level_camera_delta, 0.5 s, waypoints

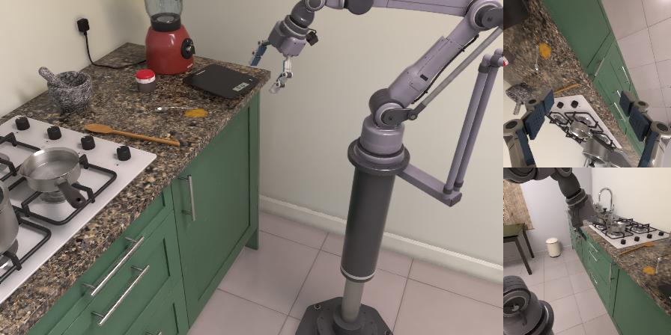R 30 577 1166, -47 88 9, 50 35 -80, 93. Camera 929, 0 60 80, 100 0 0

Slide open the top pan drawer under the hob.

R456541434534439502490
